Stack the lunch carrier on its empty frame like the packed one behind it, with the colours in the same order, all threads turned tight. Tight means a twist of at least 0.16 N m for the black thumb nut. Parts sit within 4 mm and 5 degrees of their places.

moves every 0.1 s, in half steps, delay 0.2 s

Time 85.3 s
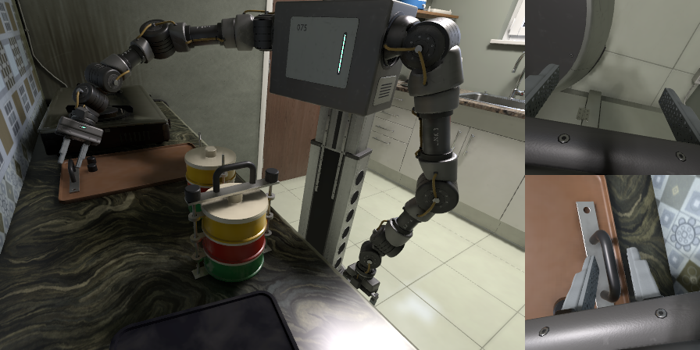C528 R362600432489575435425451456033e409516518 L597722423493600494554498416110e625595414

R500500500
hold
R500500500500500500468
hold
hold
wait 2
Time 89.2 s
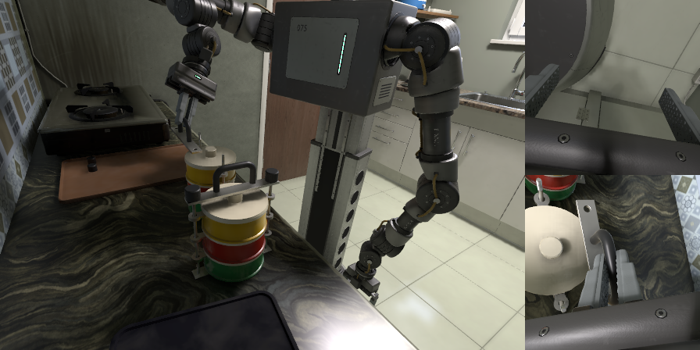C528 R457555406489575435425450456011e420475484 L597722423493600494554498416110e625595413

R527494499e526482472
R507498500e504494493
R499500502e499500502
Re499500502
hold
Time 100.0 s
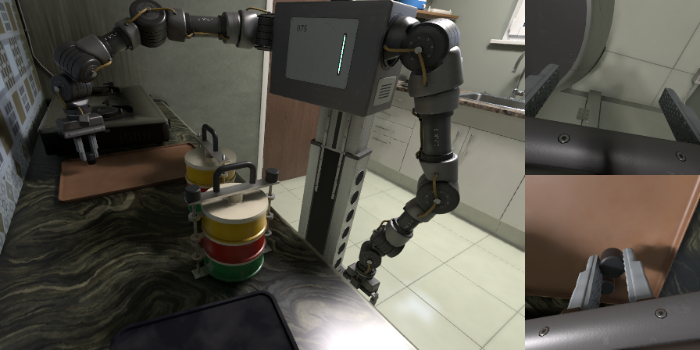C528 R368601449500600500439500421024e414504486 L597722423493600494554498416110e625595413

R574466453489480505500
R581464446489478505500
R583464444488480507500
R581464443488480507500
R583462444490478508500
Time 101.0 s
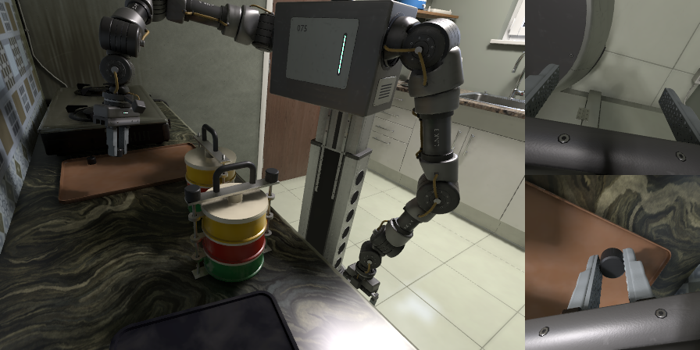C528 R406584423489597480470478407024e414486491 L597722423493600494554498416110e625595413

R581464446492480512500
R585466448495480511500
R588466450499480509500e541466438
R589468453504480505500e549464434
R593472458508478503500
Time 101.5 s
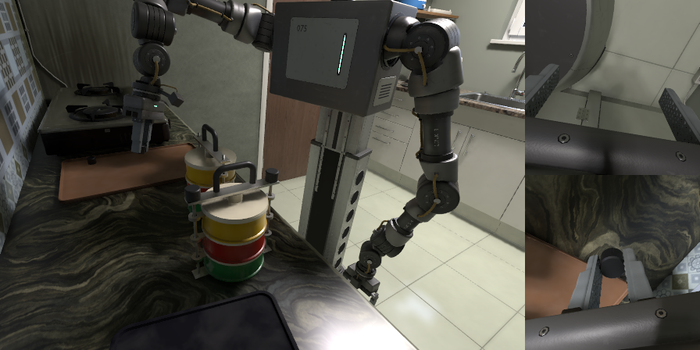C528 R428574408484594471492469405024e420480479 L597722423493600494554498416110e625595413

R593474461512478501500
R595476465516480498500
R598478469519480496500
R600480473523480494500
R599482474527478492500
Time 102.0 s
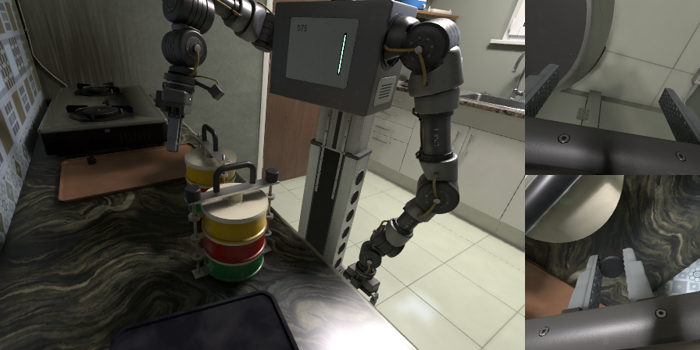C528 R453567397488596476511477403024e435472461 L597722423493600494554498416110e625595413

R591484479527480489500
R575486485521484490500
R552490491514490493500
R526494498508494496500
R507498500
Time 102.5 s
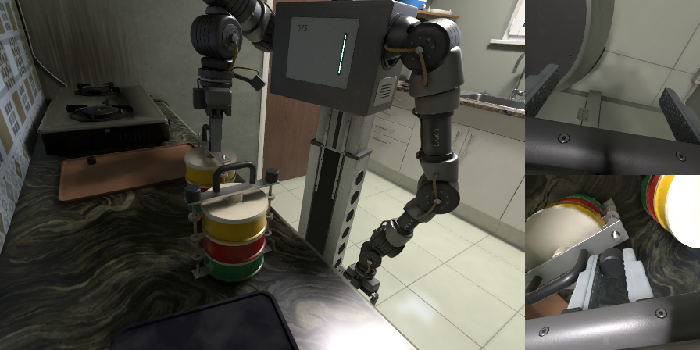C528 R478562390498600497528497404024e454469445 L597722423493600494554498416110e625595413

hold
hold
hold
hold
R498510499500502500500
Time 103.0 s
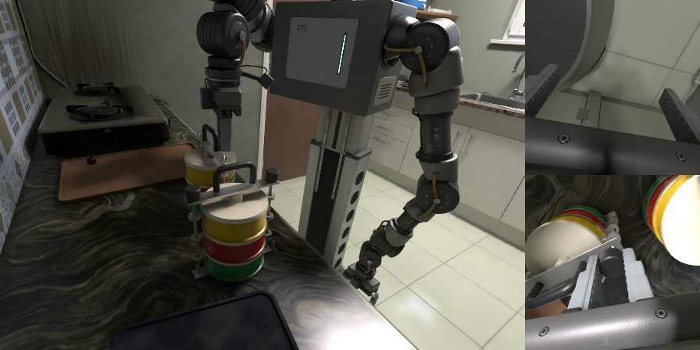C528 R481561390500600500530500405024e457469443 L597722423493600494554498416110e625595413

R496520499
R496522499
R498518499
R500512500
R500508500500508500500
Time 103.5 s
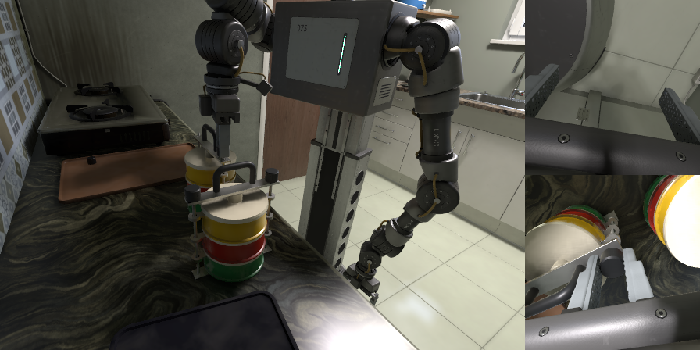C528 R480565389500600500529500404024e457471443 L597722423493600494554498416110e625595413

R500502500500546500500
R500502500500588500500
R500502500500608500500
R500502500500612500500e491518499
R499502502500614500500e496508499
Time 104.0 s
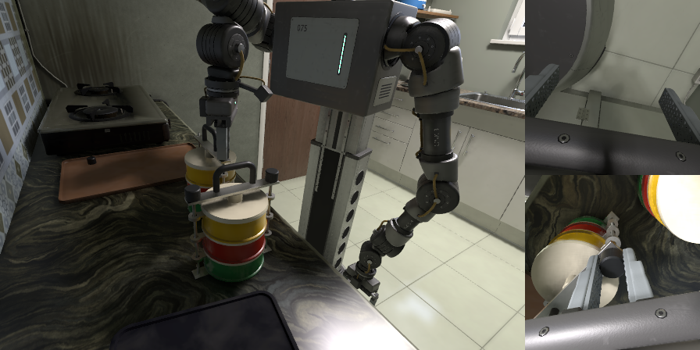C528 R481566389500600500486500401024e455475442 L597722423493600494554498416110e625595413

R499502502500614500500e497504501
R499502502500612500500e500500500
R499502502500614500500e503496499
R499502502500614500500
R499502502500614500500e498504499
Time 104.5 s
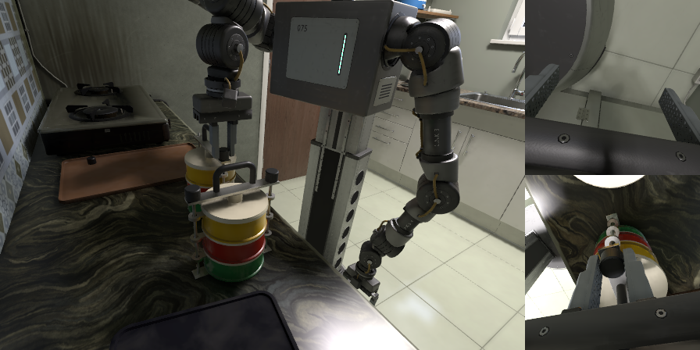C528 R481566389500600500408500462024e454477442 L597722423493600494554498416110e625595413

R499502502500612500500e500500500
R500502500500612500500e504492501
R500500500500614500500
R500500500500612500500e500502500
R500500500500612500500e500500500
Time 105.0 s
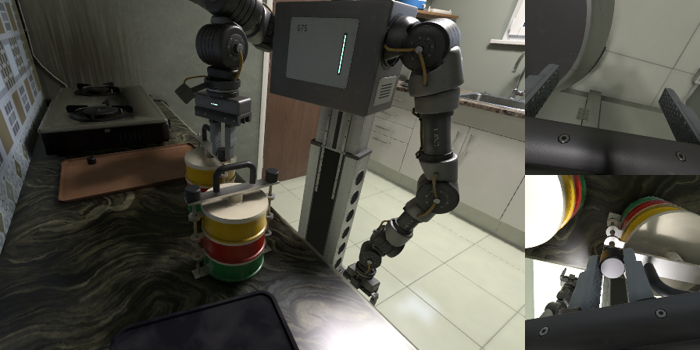C528 R480566389500600500421500561024e454477442 L597722423493600494554498416110e625595413

R500500500500612500500e503496499
R500500500500614500500e498504499
R500500500500614500500e500500500
R500500500500614500500e502496501
R500500500500612500500e500500500
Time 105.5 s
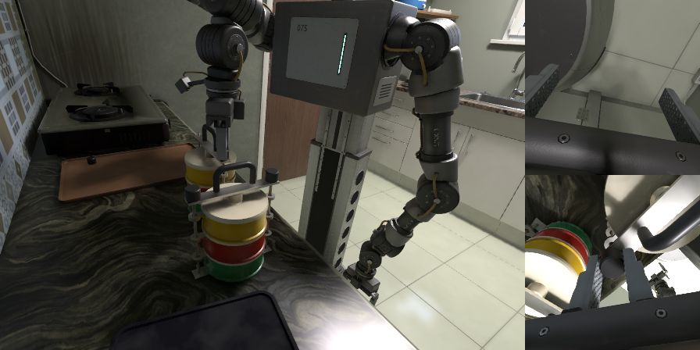C528 R480566389500600500514500599024e454477442 L597722423493600494554498416110e625595413

R500500500500612500500e498504499
R500500500500612500500e498504499
R500500500500614500500e503496499
R500500500500606500500
R500500500500564500500
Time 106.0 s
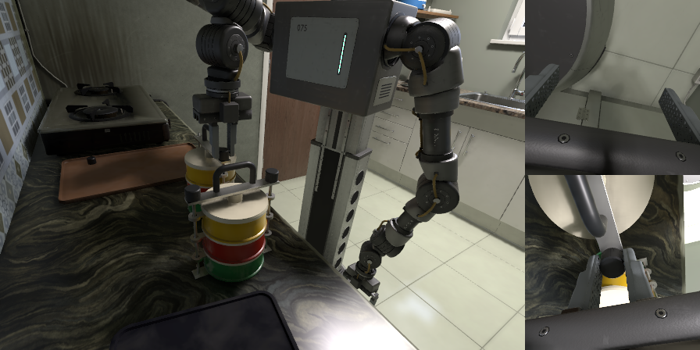C528 R480566390500600500593500537024e454477442 L597722423493600494554498416110e625595413

R500500500500524500500e500500500
hold
hold
R500500500500500500510
R500500500500500500508
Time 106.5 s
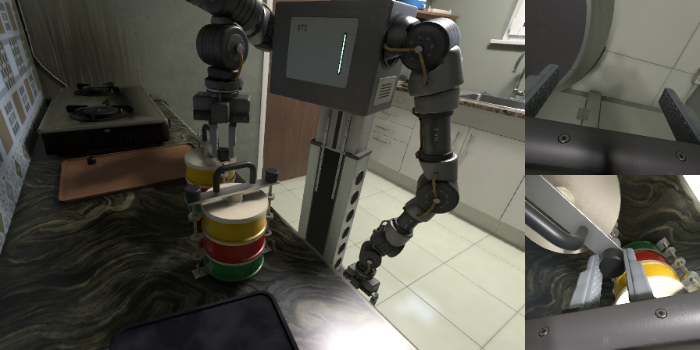C528 R481566390500600500600500498024e454478442 L597722423493600494554498416110e625595413

hold
hold
R500500500500492500500
R500500500500454500500
R500500500500412500500
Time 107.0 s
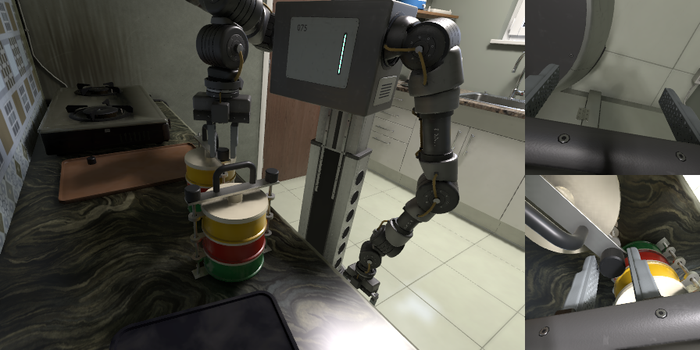C528 R481566389500600500600500499032e454478442 L597722423493600494554498416110e625595413

R500500500500392500500e515472503
R500500500500388500500
R500498500500388500500
R500498500500388500500
R499500502500388500500e521470502
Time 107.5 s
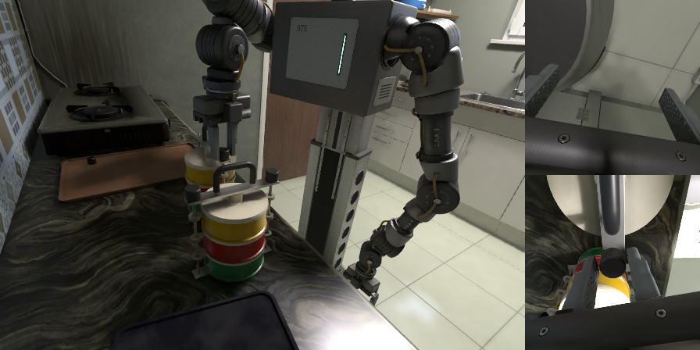C528 R481566389500600500567500575032e457473442 L597722423493600494554498416110e625595413

R499500502500386500500
R502500501500388500500
R500500500500388500500e509490501
R500500500500388500500e502498501
R500500500500386500500e497500501
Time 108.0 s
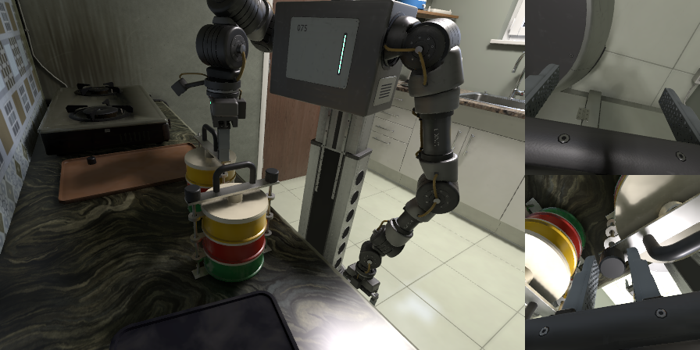C528 R481566390500600500469500595032e462466442 L597722423493600494554498416110e625595413

R500500500500386500500e497500501
R500500500500388500500e497502501
R500500500500388500500
R500498500500388500500e502498501
R500498500500388500500e494504501
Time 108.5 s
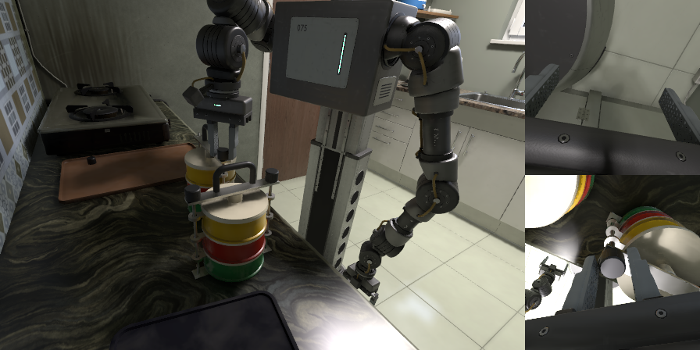C528 R481566389500600500402500520032e462466442 L597722423493600494554498416110e625595413

R499500502500386500500e497502501
R499500502500388500500e500500500
R500500500500390500500e498504499
R500500500500388500500e501500498
R500500500500386500500e501500498
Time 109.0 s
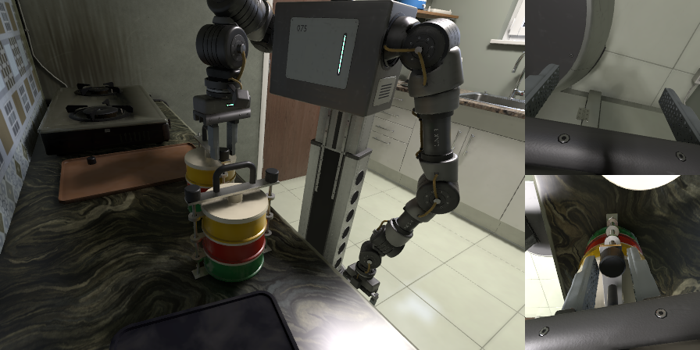C528 R480566390500600500433500426032e462465442 L597722423493600494554498416110e625595413

R500500500500388500500e503498499
R500500500500396500500e501500498
R500500500500434500500
R500500500500476500500
hold
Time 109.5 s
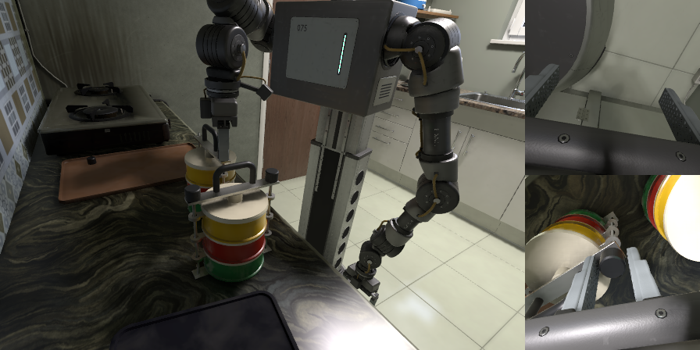C528 R481566389500600500525500403032e462465442 L597722423493600494554498416110e625595413

R499500502500500500491
hold
hold
hold
R500500500500508500500
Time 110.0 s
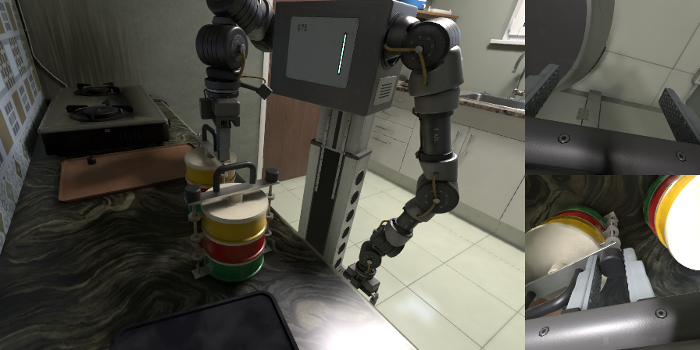C528 R480566389500600500530500404026e462465443 L597722423493600494554498416110e625595413

R500500500500546500500
R500500500500588500500
R500500500500608500500
R500500500500612500500
R500500500500612500500
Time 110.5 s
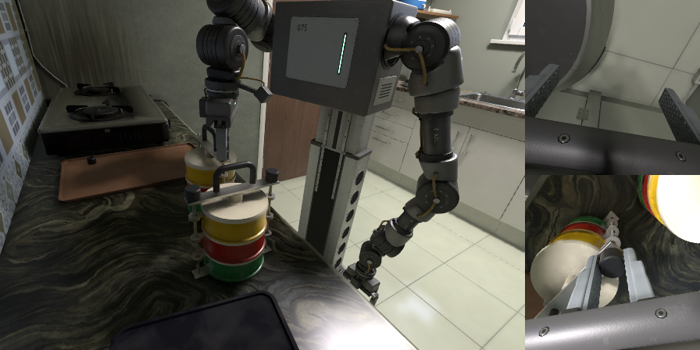C528 R480566389500600500486500401025e460467442 L597722423493600494554498416110e625595413

R500500500500612500500
R500500500498612499500
R500500500498612499500
R500500500500612500500
R500500500500612500500e498506499
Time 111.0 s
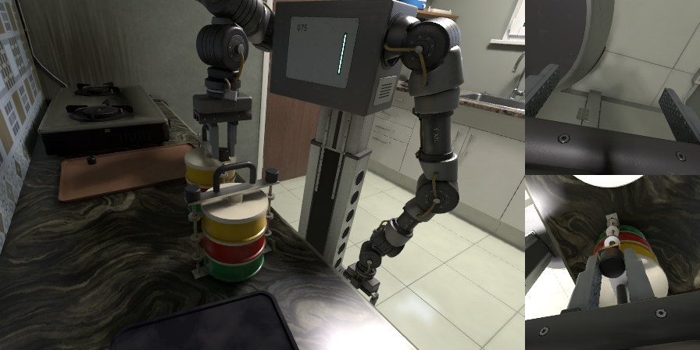C528 R480566390500600500407500463026e455475442 L597722423493600494554498416110e625595413

R500500500500612500500e504492501
R500500500500614500500e502496501
R500500500500614500500e500500500
R500500500500612500500e500502500
R500500500500612500500e502496501
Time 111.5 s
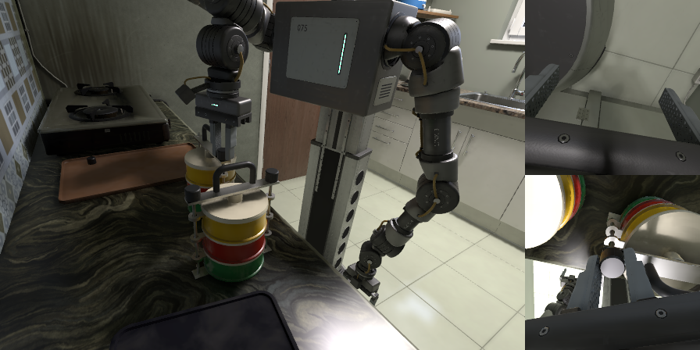C528 R480566390500600500415500553025e454477442 L597722423493600494554498416110e625595413

R500500500500612500500
R500500500500612500500e500500500
R500500500500612500500e503496499
R500500500499612502500e502496501
R500500500500614500500e497502501
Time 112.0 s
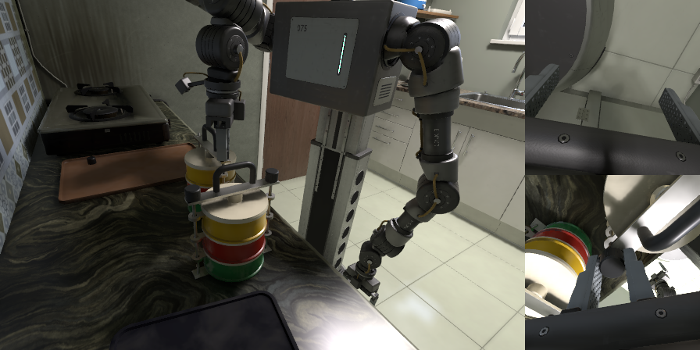C528 R481566389500600500514500599025e454478442 L597722423493600494554498416110e625595413

R499500502500614500500e497502501
R499500502500612500500e500498500
R499500502500612500500e500500500
R499500502500604500500e497504501
R499500502500566500500
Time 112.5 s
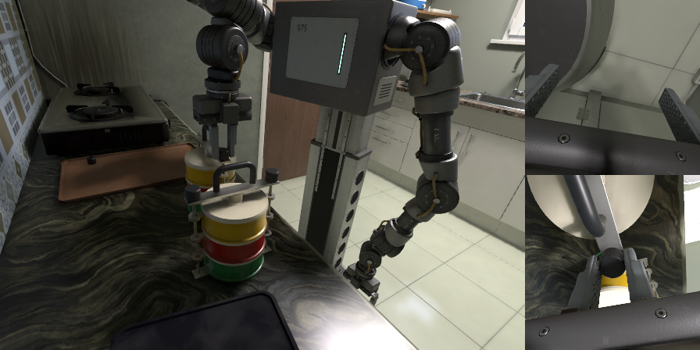C528 R480567389500600500593500537025e454477442 L597722423493600494554498416110e625595413

R500500500500524500500
hold
hold
R499500502500500500507
hold
hold
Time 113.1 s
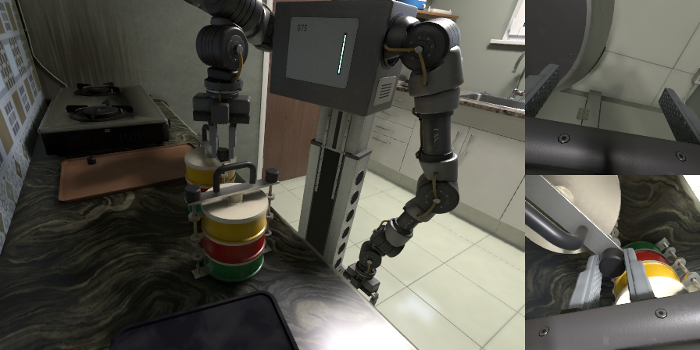C528 R480567389500600500600500498025e454478441 L597722423493600494554498416110e625595413

hold
R500500500500474500500
R501500498500430500500e511478502
R503498499500400500500
R502498501500390500500
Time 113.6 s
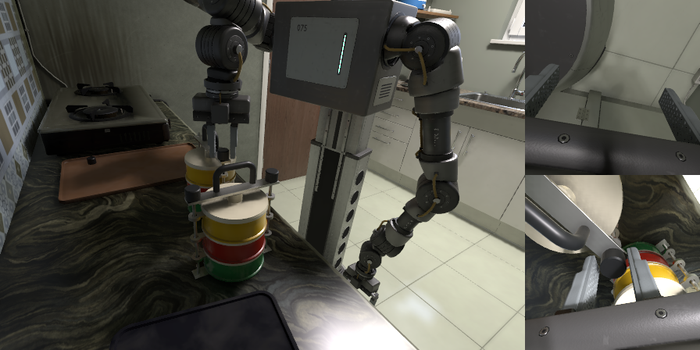C528 R480567390500600500600500506032e454478442 L597722423493600494554498416110e625595413

R500498500500388500500
R499500502500388500500e518470502
R500500500500388500500
R500500500500388500500
R500500500500388500500
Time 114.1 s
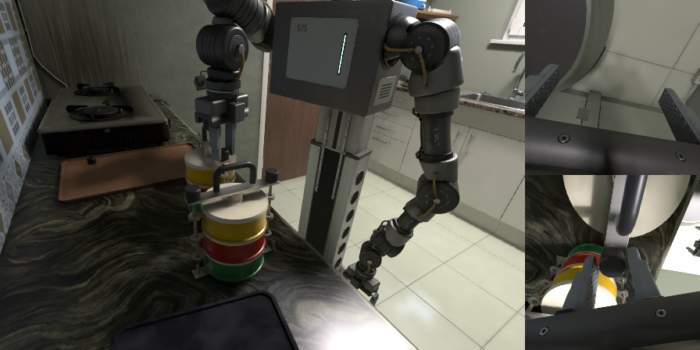C528 R480567389500600500550500587032e458471442 L597722423493600494554498416110e625595413

R499498502500388500500
R500500500500390500500e506492502
R500500500500388500500e499500502
R500500500500388500500e497502501
R500498500500388500500e497500501
